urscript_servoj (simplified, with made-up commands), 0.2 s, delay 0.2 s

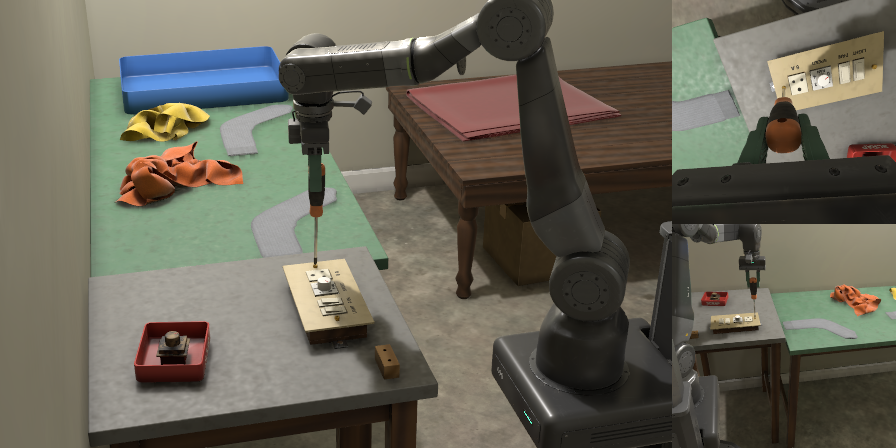R joints 31 27 73 0 80 157, 451 -314 215, 0 0 -100, 15 99 0, 31. Torso joints 385. Base. Camera 758 1290 960, -19 -87 -45, -98 22 -1
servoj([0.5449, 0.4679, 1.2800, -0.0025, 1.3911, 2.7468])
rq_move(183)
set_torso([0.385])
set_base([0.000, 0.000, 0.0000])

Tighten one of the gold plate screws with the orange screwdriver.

servoj([0.5489, 0.4709, 1.2724, -0.0011, 1.3963, 1.8609])
rq_move(205)
set_base([0.000, 0.000, 0.0003])
